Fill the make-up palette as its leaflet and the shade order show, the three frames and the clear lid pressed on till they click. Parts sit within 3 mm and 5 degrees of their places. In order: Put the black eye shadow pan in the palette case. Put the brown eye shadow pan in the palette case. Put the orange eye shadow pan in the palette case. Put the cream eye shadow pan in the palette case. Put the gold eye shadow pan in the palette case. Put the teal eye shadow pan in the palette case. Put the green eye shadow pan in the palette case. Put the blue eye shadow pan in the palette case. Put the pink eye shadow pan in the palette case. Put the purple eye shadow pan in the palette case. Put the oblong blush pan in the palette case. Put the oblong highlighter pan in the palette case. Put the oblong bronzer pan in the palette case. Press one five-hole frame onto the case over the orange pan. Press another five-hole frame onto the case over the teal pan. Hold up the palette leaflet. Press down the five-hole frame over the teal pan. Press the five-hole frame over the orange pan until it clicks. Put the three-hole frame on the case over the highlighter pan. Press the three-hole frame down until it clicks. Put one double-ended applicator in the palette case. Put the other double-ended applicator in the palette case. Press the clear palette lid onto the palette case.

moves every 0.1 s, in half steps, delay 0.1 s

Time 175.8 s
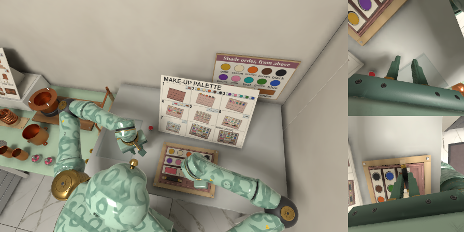C559 R516724305526596507489510401012e565677267 L440722342501600500406501465028e368676361

R463524480501514502500e488514523 L414500567501558502500
R482522489501510502500e497514506 L418500563501554502500
L429502557501546502500
R495504496 L441506545500536500500
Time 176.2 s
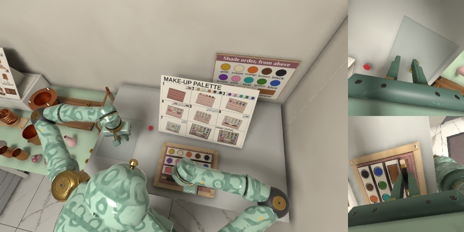C559 R511728303525597506482511402012e563678270 L423722356500600500400500505028e347677350

L460510530501526502500
L475510517503516501500
L490506506503508501500
L496502500
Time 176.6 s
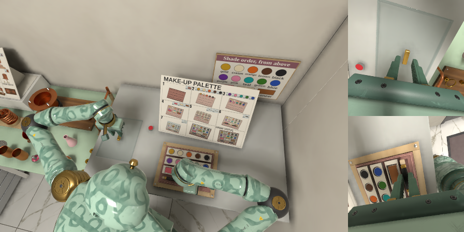C559 R511728303525597506482511402012e563678270 L417724361500600500402500518028e342678347

hold
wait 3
L499498498
hold
hold
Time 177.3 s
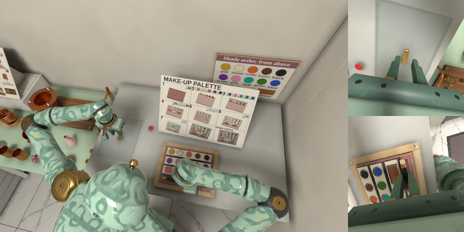C559 R511728303525597506482511402012e563678270 L417724362500600501402500519028e342678346

hold
R494508497500502500500 L500510500
R493514495 L500522500
R494516497 L500532500499498498500
R495516496 L500538500
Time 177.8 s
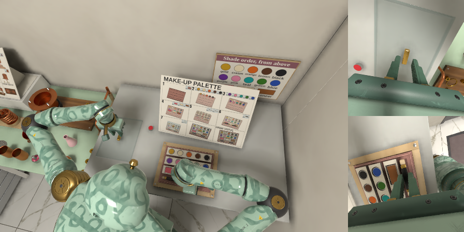C559 R511730303525597506481511403012e562679271 L417727362500600500402500519028e342680347

R495512496 L499532498500500500500
R496508498 L501520497
L500510496
hold
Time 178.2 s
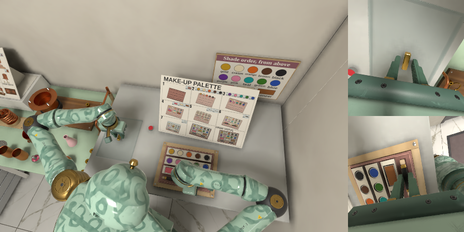C559 R510732302525597506481511402012e562680271 L417733362500600500402500518028e342681347

hold
R496500498500500500510 L499498498500500500479
R496502498500500500504
hold
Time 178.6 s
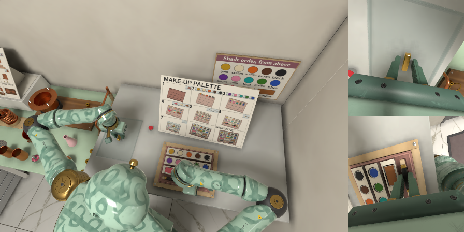C559 R510732303525597506481511402012e562680271 L417733362500600500402500518019e342681347

L498500497
hold
hold
hold
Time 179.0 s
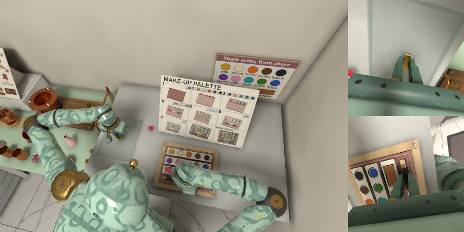C559 R511733303525597506481511403014e562680271 L417733362500600500402500518013e342681347

hold
R496500498
R496496498 L498498497
R496492498 L498494497
R495488496496502500500 L499488498
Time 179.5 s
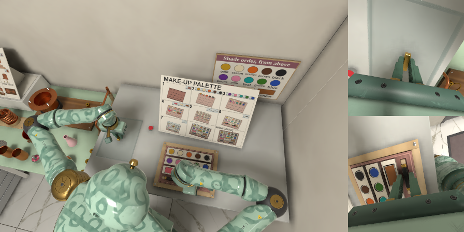C559 R510731303525597506481511402016e562680271 L417733362500600500402500518013e342681347

R494484494489502501500 L499484498
R494482494486502503500 L498480497
R496482493484502504500 L500478496
R496488493 L500478496
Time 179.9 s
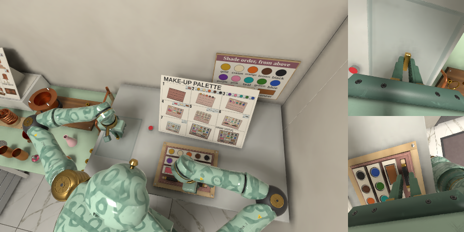C559 R510728302524597496479501402016e562677272 L417729362500600500402500518013e342680347

R495496496 L499482498
hold
hold
hold
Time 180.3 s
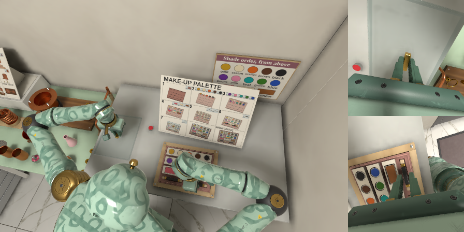C559 R510727302523597495479500402016e561677272 L417727362500600500402500518013e342679347

R502488499499500503500 L515496487500492500500
R513474502501500506500 L535494477500480500500
R537464509503500510500 L565492465500466500500
R560456516502500512500 L588492452499454498500
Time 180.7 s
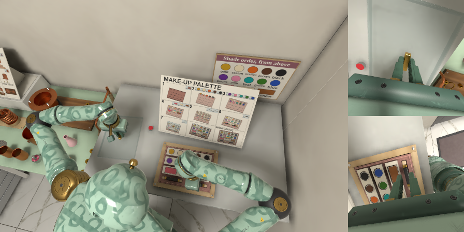C559 R515722303520598496479500402016e565674266 L425726358499600500400499503013e350678352

R576454521502500515500 L603490446499450498500
R582454522504500516500 L608488443499446498500
R584458521504500516500 L610488442499444498500
R581460521503500514500 L611488441499442498500
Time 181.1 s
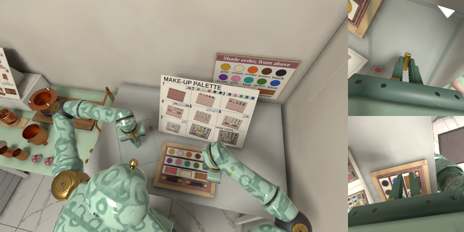C559 R530713308509600498479500402016e570671254 L445724349499600500405499467013e368676361

R565466518504500511500 L611488441499444498500
R549474513502500508500 L611488441501444497500
R534482508503500505500 L609490440502444499500
R521488504502500503500 L610490439499442498500
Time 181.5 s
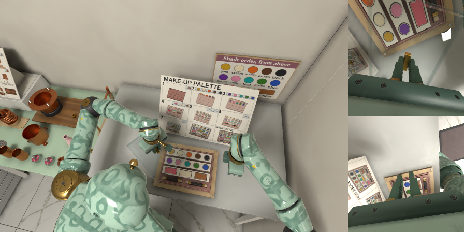C559 R544706312501600499479499402016e572669245 L469721336499600500428500430013e399676365

R507496500 L610492442499444498500e622518467
L603496446501448497500e609518461
L588508452501454497500e593524461
L568518461501462497500
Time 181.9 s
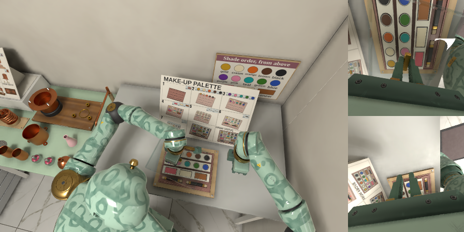C559 R547705313500600500479500402016e572668244 L494721323499600500466500406013e430678356

R496500498 L540524477499474498500
L519524489500482500500
hold
L499504498
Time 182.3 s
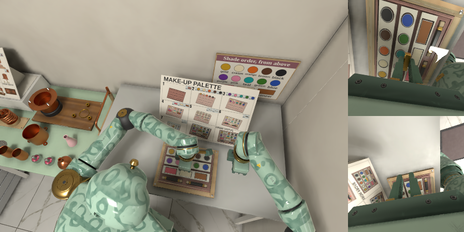C559 R547705313500600500479500402016e572668244 L500725320499600500480500402013e436681353

hold
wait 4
L497502495
hold
hold
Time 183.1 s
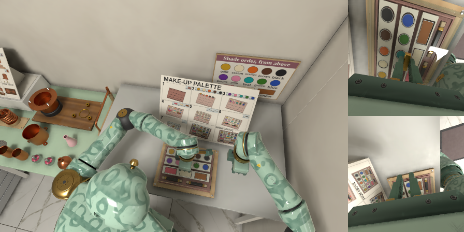C559 R547705313500600500479500402016e572668244 L500725320500600500480500402013e436682353

hold
L498508497
L499514498
L498514497
L498512497
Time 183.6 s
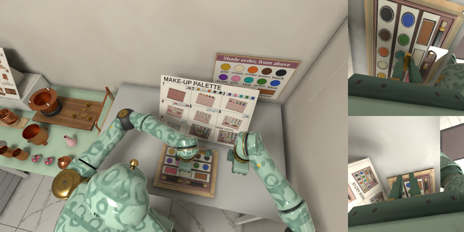C559 R547705313500600500479500402016e572668244 L500727321500600500480500402013e436683353

L500508496
L501504497
L498502497
L495502496
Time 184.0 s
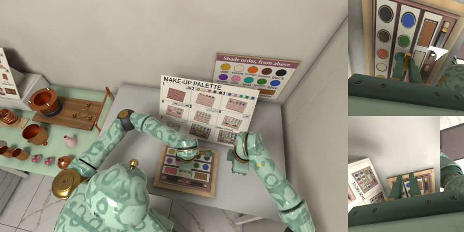C559 R547705313500600500479500402016e572668244 L501729321500600500480500402013e436684353

L495502496
L497502495500502500500
hold
L499500494500500500500
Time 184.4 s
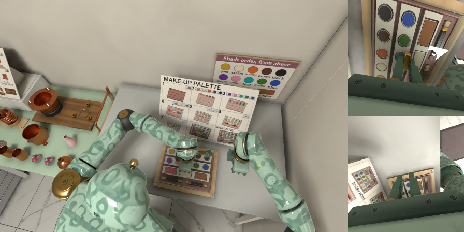C559 R547705313500600500479500402016e572668244 L500729321500600500479500402013e435684353

L500502496
L499506498
L498516497
L498522497
L498524497
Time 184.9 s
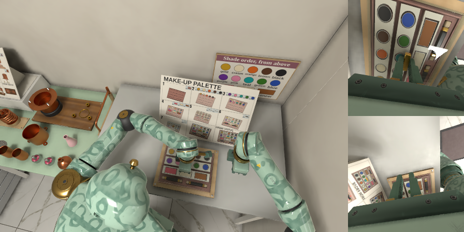C559 R546705313500600500479500402016e572668244 L500730321500600500479500402013e436685353

L498522497
hold
hold
L498512497
L498502497500500500513
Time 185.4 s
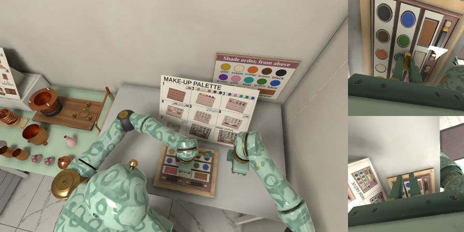C559 R546705313500600500479500402016e572668244 L500730321500600500479500402013e436685353

L498500497
L497496495
L494482497
L486466503
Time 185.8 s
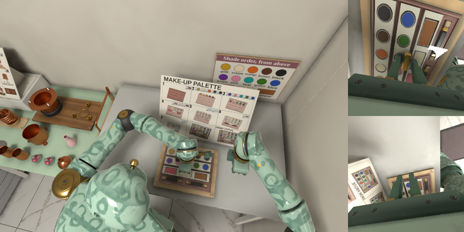C559 R547705313500600500479500402016e572668244 L500730320500600500479500402026e436684353

L460452518
L434446533500500500514
L415446541e420482537
L410450544
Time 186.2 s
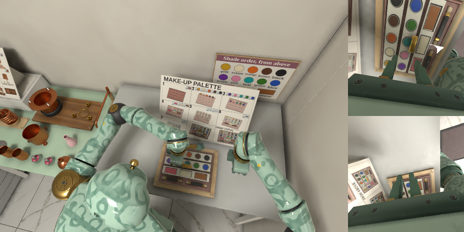C559 R547705313500600500479500402016e572668244 L487717328501600500479501402040e423677359

L421460538
L436468532
L455478521
L471486510
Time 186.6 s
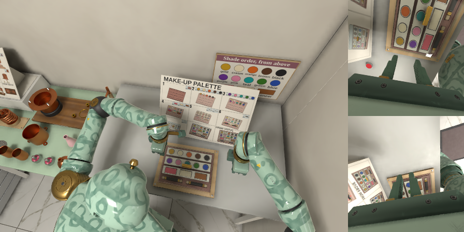C559 R547705313500600500479500402016e572668244 L474710336501600500479500402040e408673363

L485494502
hold
hold
hold
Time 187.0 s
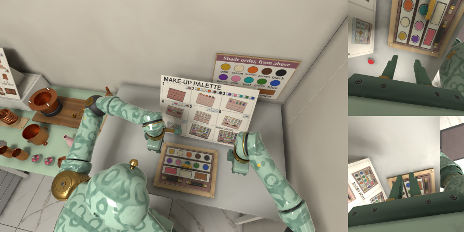C559 R547705313500600500479500402016e572668244 L472709337500600500479500402040e406672363

hold
hold
hold
hold
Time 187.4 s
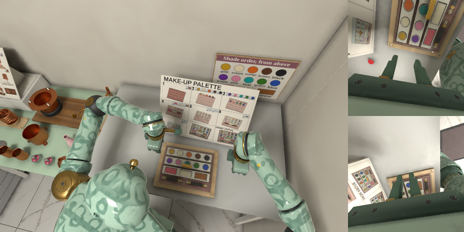C559 R547705313500600500479500402016e572668244 L472709337500600500479500402040e406672363

hold
hold
hold
hold
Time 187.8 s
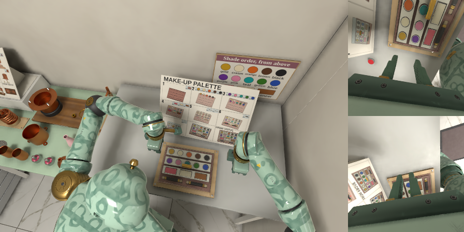C559 R547705313500600500479500402016e572668244 L472709337500600500479500402040e406672363

done
